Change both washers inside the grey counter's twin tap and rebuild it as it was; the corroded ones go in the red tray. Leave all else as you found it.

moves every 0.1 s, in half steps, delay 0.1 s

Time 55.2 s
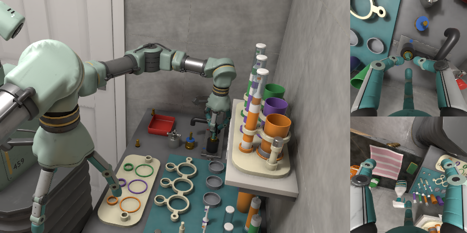C533 R463611358500600500536500593142t500418647i571541647m429541647e426577304 L552679521500600500436500576025t500521646i517490646m483490645e484621543

Lt500494498i493504497m507504497
Lt500504502i505497503m495497503
hold
L498508497
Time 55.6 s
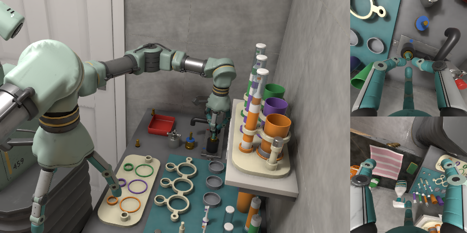C533 R464611358500600500536500593142t500418647i571541647m429541647e426577304 L552679521500600500436500577017t500517645i514492645m486492645e485621543

L498526497
L498542497
L499546498
L499536498t500495500i495502500m504502500
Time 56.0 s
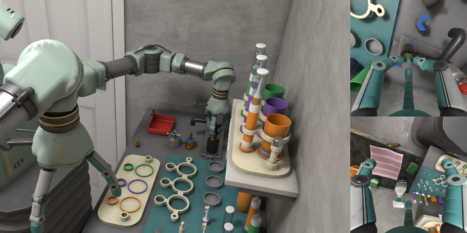C533 R463611358500600500536500593142t500418647i571541647m429541647e426577304 L552683520500600500436500576024t500520646i517490647m483490647e485622543

L497522500
Lt500495500i495503500m505503500
Lt500495500i495503500m505503500
Lt500495500i495503500m505503500
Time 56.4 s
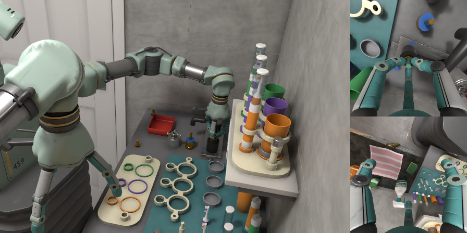C533 R464611358500600500536500593142t500418647i571541647m429541647e426577304 L552687520500600500436500576014t500515646i513492647m487492647e485624542

Lt500495500i495503500m505503500
Lt500499500i498502499m502501499
Lt500496498i494504496m506504496
Lt500493495i490506493m510506493
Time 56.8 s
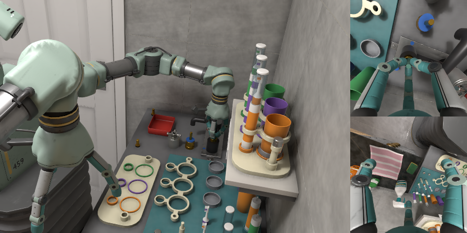C533 R463611358500600500536500593142t500418647i571541647m429541647e426577304 L552687520500600500436500576009t500513647i511494648m489494648e485624543

L497486500t500491495i488506493m512507493
L496462498m511506494
L486432505t500492496i490506494
L469404518
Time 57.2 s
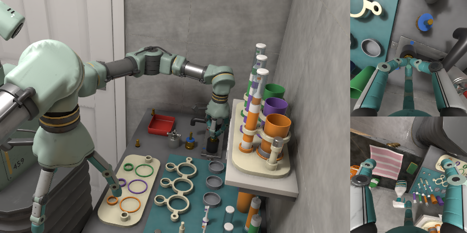C533 R464611358500600500536500593142t500418647i571541647m429541647e426577304 L552685521500600500436500576007t500512646i509494646m490494646e485623543

L440398536
L411412555
L389442571
L374472582
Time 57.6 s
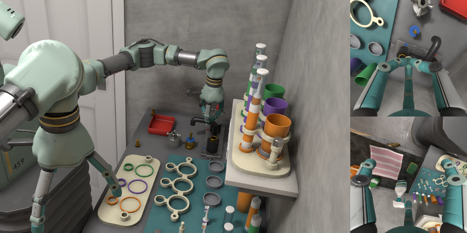C533 R463611358500600500536500593142t500418647i571541647m429541647e426577304 L544671526500600500436500576007t500512646i510495646m490494646e479619548

L369496586
L368516584e373506563
Re500502500 L371532582e370512553
L375548579
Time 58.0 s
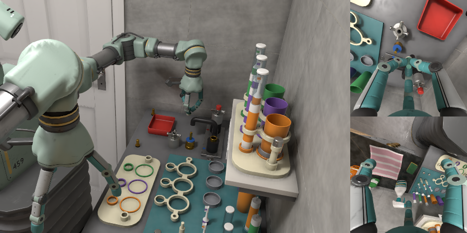C533 R463611358500600500536500593142t500418647i571541647m429541647e426577304 L524670539501600500436500576007t500512646i510495646m490494646e459618559

L381562575
L389580571
L405588560
L430590544e434520508
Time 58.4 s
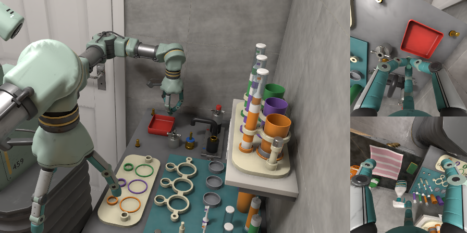C533 R463611358500600500536500593142t500418647i571541647m429541647e425577304 L507681551500600500436500577007t500512646i510495646m490494646e439620565

L456572525e465520503
L478546511
hold
hold
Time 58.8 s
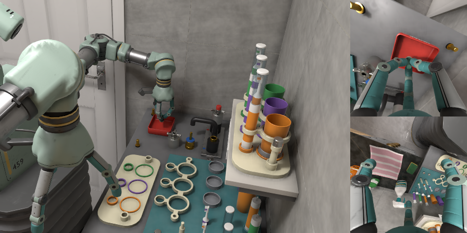C533 R463611358500600500536500593142t500418647i571541647m429541647e426578304 L500691555500600500436500577007t500512646i510495646m490494646e430623566

hold
hold
L498502501
L500510503
L500528503
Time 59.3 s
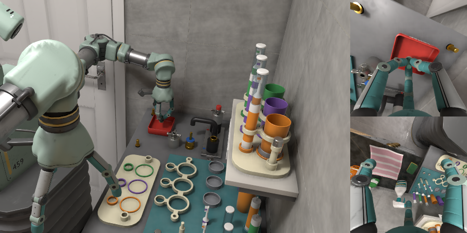C533 R463611358500600500536500593142t500418647i571541647m429541647e426577304 L499692556500600500436500576007t500512646i510495646m490494646e430623566

L498540501
L497544500
L497538500t500494497i492504496m508505496
L497524500t500498499i497501499m503502499
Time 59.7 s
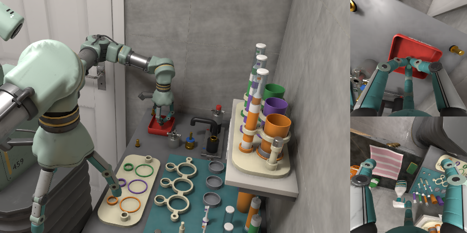C533 R463611358500600500536500593142t500418647i571541647m429541647e426577304 L500698556500600500436500577007t500512646i510495646m490494646e431624566

Lt500501500i501500500m499500500
Lt500502500i502499500m498499500
Lt500503500i503499500m497498500
L496498498t500504500i504498500m497498500
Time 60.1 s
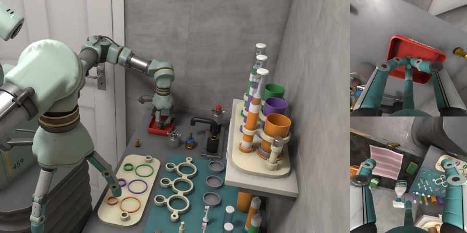C533 R463611358500600500536500593142t500418647i571541647m429541647e426577304 L500701556500600500436500576010t500514646i511494647m488494647e432625566

Lt500506500i506497500m495497500
Lt500504500i505497500
hold
L497494500
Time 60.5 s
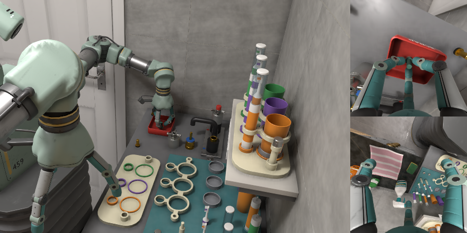C533 R463611358500600500536500593142t500418647i571541647m429541647e426577304 L500701556500600500436500576021t500519646i516491647m484491647e432625566

L497478500
L495456496
L486432481e484492502
L472418461e477490502
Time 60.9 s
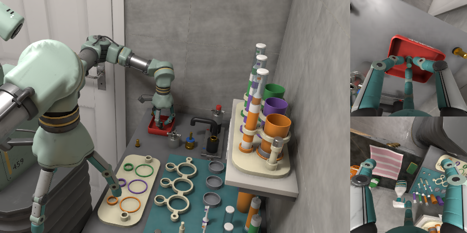C533 R463611358500600500536500593142t500418647i571541647m429541647e426577304 L499699556500600500436500576024t500519646i517490647m483490647e431624566

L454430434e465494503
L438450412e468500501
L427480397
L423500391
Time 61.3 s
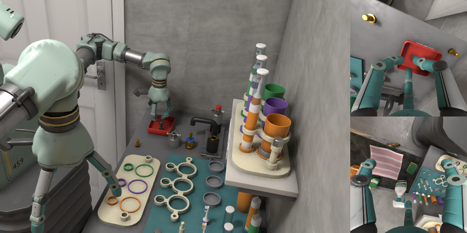C533 R463611358500600500536500593142t500418647i571541647m429541647e426577304 L494689548500600500436500576024t500519646i517490647m483490647e426623567

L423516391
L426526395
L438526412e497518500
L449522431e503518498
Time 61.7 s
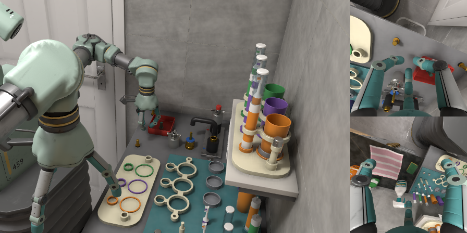C533 R463611358500600500536500593142t500418647i571541647m429541647e426577304 L483690532500600501436500576024t500519646i517490647m483490647e422624567

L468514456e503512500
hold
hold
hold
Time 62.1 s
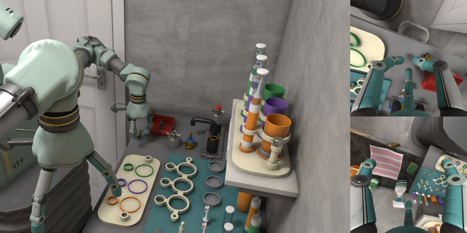C533 R463611358500600500536500593142t500418647i571541647m429541647e426577304 L477694523500600500435500576024t500519646i518490647m483490647e422626566

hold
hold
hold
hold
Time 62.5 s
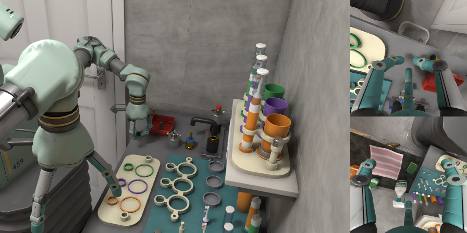C533 R463611358500600500536500593142t500418647i571541647m429541647e426577304 L477694523500600500436500576024t500519646i518490647m483490647e422626566

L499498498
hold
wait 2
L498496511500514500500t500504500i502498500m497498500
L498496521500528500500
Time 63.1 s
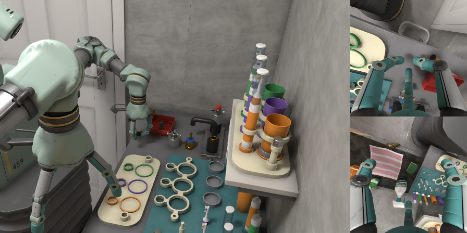C533 R463611358500600500536500593142t500418647i571541647m429541647e426577304 L477694523500600500436500576024t500519646i518490647m483490647e423626566

L499496533500542500500t500503500
L499496536500548500500
L498496538500550500500i501500500
L498496538500550500500
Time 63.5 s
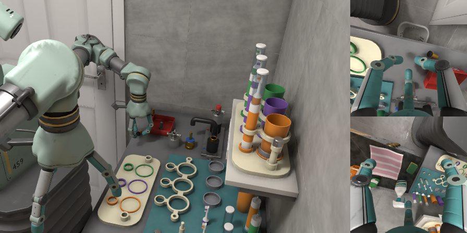C533 R463611358500600500536500593142t500418647i571541647m429541647e426577304 L477694527500600500450500586030t500523646i519489647m480489647e420624567

L498496538500550500500
L500496537500550500500e487486499
L500496537500550500500
L500496537500550500500
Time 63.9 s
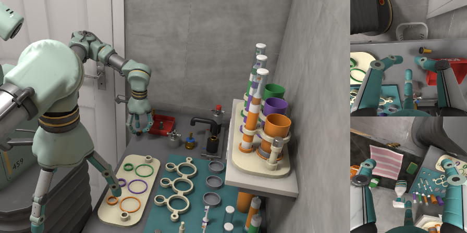C533 R463611358500600500536500593142t500418647i571541647m429541647e426577304 L477694533500600500474500597030t500523646i520489647m480488647e417621566

L498496538500550500500
L498496538502552499500
L498496538502552499500
L498496538502552499500
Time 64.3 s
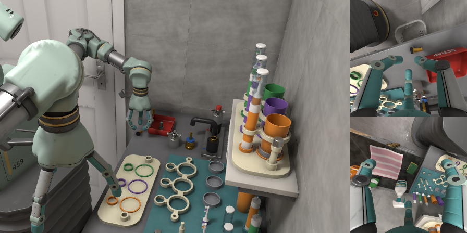C533 R463611358500600500536500593142t500418647i571541647m429541647e426577304 L478693538499600500501500600030t500523646i520489647m480488647e415618566

L500496537500550500500e494486499
L500496534500546500500
L499496526500534500500
hold
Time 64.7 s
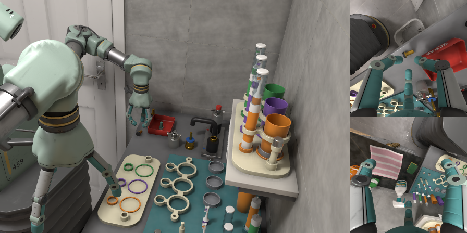C533 R463611358500600500536500593142t500418647i571541647m429541647e426577304 L478693544500600500528500596030t500523646i520489647m480488647e414615566

hold
hold
hold
hold
L496518498
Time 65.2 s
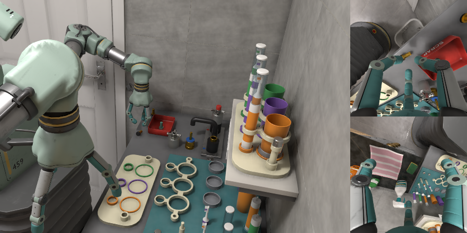C533 R463611358500600500536500593142t500418647i571541647m429541647e426577304 L478693546500600500536500593030t500523646i520489647m480488647e413615566

L496538498
L496556498
L496560498499498498500
L496554498
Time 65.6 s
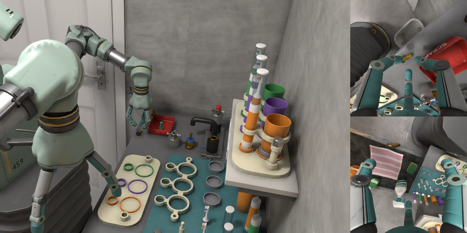C533 R463611358500600500536500593142t500418647i571541647m429541647e426577304 L478698546499600500536500593030t500523646i520489647m480488647e414616566

L496544498
hold
L499512498
L499502498e501508502
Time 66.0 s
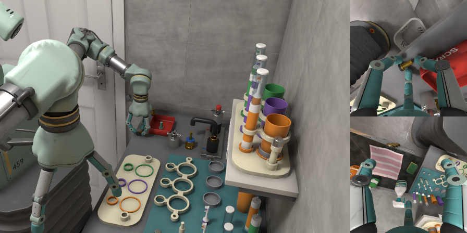C533 R463611358500600500536500593142t500418647i571541647m429541647e426577304 L478705546500600500535500594030t500523646i520489647m480488647e416618566

Lt500496500i496502500m504502500
Li495502500m505503500
Lt500495500i495502500
Lt500495500i495502500m505503500
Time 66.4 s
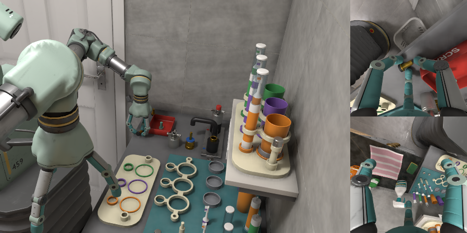C533 R463611358500600500536500593142t500418647i571541647m429541647e426577304 L478706546500600500535500594027t500521646i519490647m481489647e416619566

Lt500496500i495502500m505503500
Lt500495500i495502500m505503500
Lt500495500i495503500m505503500
Lt500498500i499500500m503501500
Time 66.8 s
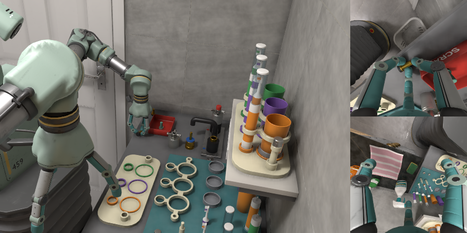C533 R463611358500600500536500593142t500418647i571541647m429541647e426577304 L478706546500600499535500594015t500515647i514492647m487493647e416619566

Lt500498498i495503497m505503497
Lt500496497i492504495m508504495
hold
hold
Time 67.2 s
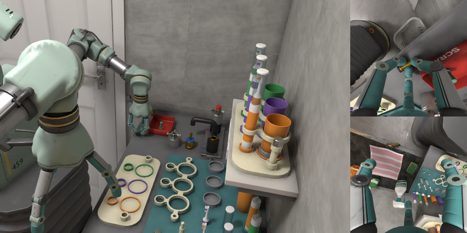C533 R463611358500600500536500593142t500418647i571541647m429541647e426577304 L478706546500600499535500594012t500514646i513493647m488493647e416619566

Li494503497
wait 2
Le507492500
Le517474500
Le529458499
L497498500e533450498
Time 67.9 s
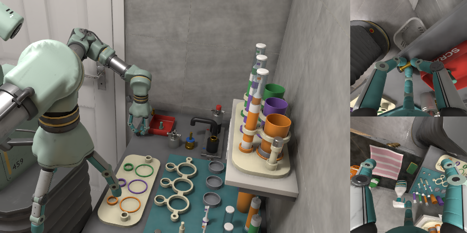C533 R463611358500600500536500593142t500418647i571541647m429541647e426577304 L478706546500600499535500594011t500513646i512493646m489494646e416618566

Le535446497
Le536448496
Le540448493
Le541450492
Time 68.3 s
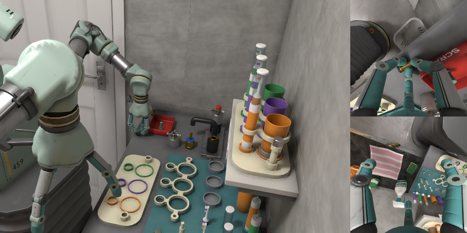C533 R463611358500600500536500593142t500418647i571541647m429541647e426577304 L478706546500600500535500594011t500513646i512494646m489494646e421610566

Le539452492
Li493502497e542454489
Le539456489
Le542456487
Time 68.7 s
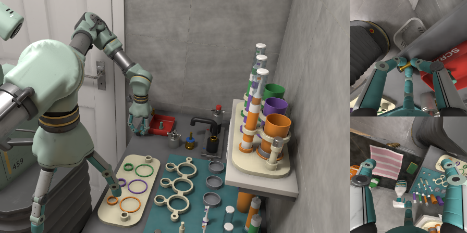C533 R463611358500600500536500593142t500418647i571541647m429541647e426577304 L478706546500600500535500594011t500513646i512494646m489494646e427602565

Le544458485
Le545460484
Le543462484
Le546464481
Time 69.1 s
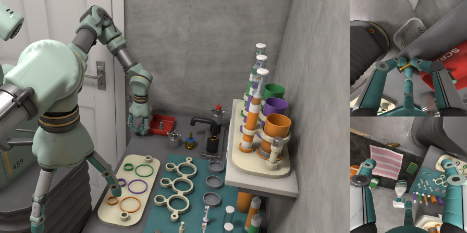C533 R463611358500600500536500593142t500418647i571541647m429541647e426577304 L478706546500600500535500594011t500513646i512493646m489494646e433595563

Le547466480
Le549466479
Le551468478
Le549470476
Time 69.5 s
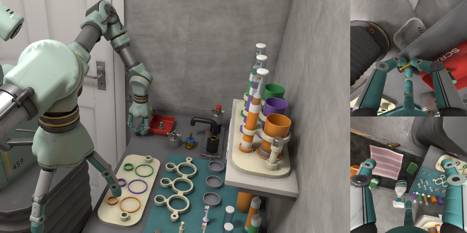C533 R463611358500600500536500593142t500418647i571541647m429541647e426577304 L478706546500600500535500594011t500513646i512493646m489494646e439589560

Le553472474
L497490500503498500500
L499480498506496501500e527472480
L499472496512492503500
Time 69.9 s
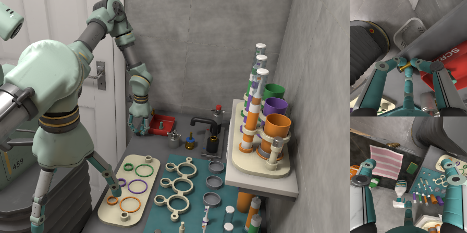C533 R463611358500600500536500593142t500418647i571541647m429541647e426577304 L478706546500600500535500594011t500513646i512493646m489494646e447584556

L500470493519484506500
L500474490526478508500
L503478488530474508500
L505480486533474508500
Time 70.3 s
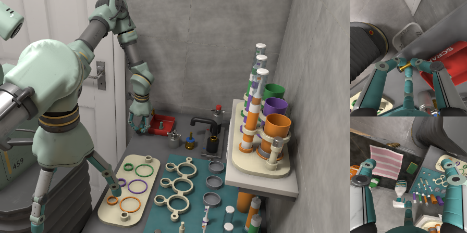C533 R463611358500600500536500593142t500418647i571541647m429541647e426577304 L478702546497600508529494596011t500513646i512493646m489494646e449581554

L508482484535474507500
L508484484534474505500
L509484481535474504500
L509486481534476502500
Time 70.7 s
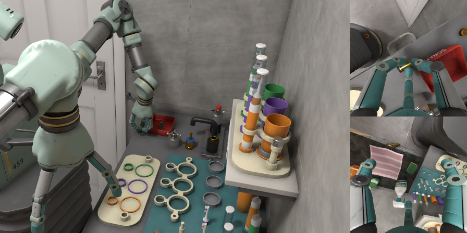C533 R463611358500600500536500593142t500418647i571541647m429541647e426577304 L479700544490597524516477596011t500513646i512493646m489494646e455584553

L509486481536476501500
L509490481536476501500e556550491
L509490481536476501500e559554489
L507492480536476498500e559560486
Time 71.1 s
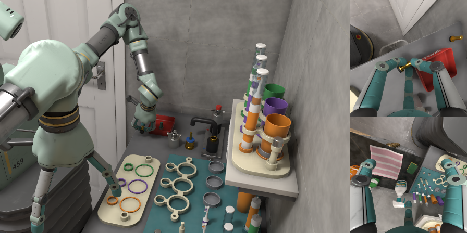C533 R463611358500600500536500593142t500418647i571541647m429541647e426577304 L481698542485590540504460592011t500513646i512493646m489494646e461590553

L509492479536478498500e556564489
L507494480536478496500e559566482
L509496481536478496500
L509500481538478494500
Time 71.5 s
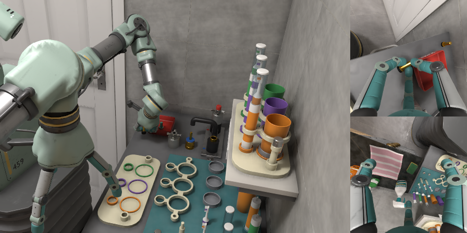C533 R463611358500600500536500593142t500418647i571541647m429541647e426577304 L482697539479581554493443582011t500513646i512493646m489494646e470599551

L509504481538480494500
L506510481537482493500
L504516482535484494500
L501522487526488496500e572526430
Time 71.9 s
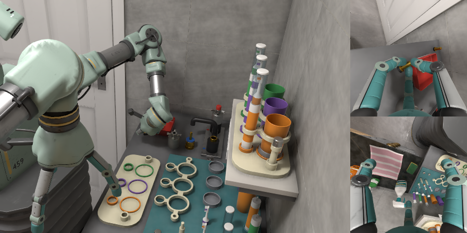C533 R463611358500600500536500593142t500418647i571541647m429541647e426577304 L484697537474569567483428568011t500513646i512493646m489494646e483605543

L500526493e560516434
L498524497506496498500e542504449
hold
hold
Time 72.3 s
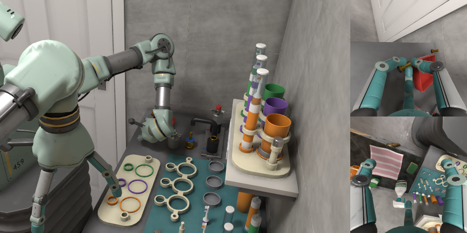C533 R464611358500600500536500593142t500418647i571541647m429541647e426577304 L485701536472561574478421557011t500513646i512493646m489494646e493608533

Li492502497m507502497
hold
hold
hold
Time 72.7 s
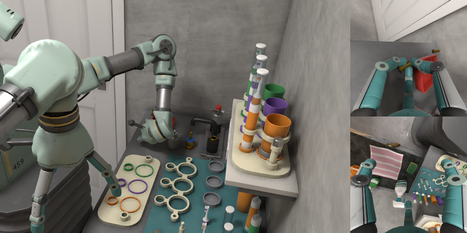C533 R463611358500600500536500593142t500418647i571541647m429541647e426577304 L484702536472562574478421558011t500513646i512493646m488494646e494607531

L497500500
L497502500
L499502496
L501502492
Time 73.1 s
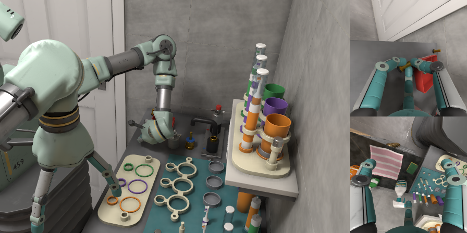C533 R463611358500600500536500593142t500418647i571541647m429541647e426577304 L484702536472562573478421558011t500513646i512493646m488494646e494608531

L503502488
L504502485
L504502485
L505500484
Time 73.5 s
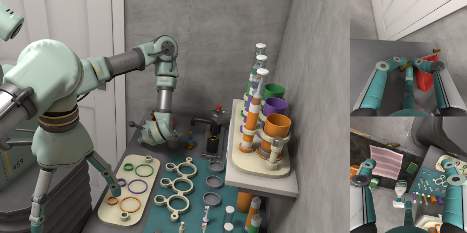C533 R463611358500600500536500593142t500418647i571541647m429541647e426577304 L485703535471561574478421557011t500515646i512495646m488495646e496607529

L505500484
L505500486
L503500490i495501498
hold
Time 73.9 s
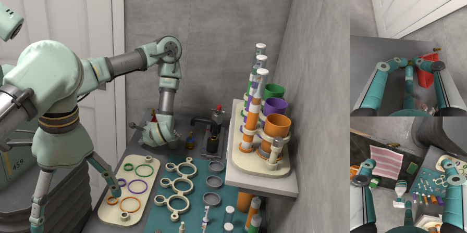C533 R463611357500600500536500593142t500418647i571541647m429541647e426577304 L486702532472561574478421557010t500516647i510495645m490495645e499605524

hold
Lt500493497i497501498m504500498
hold
hold
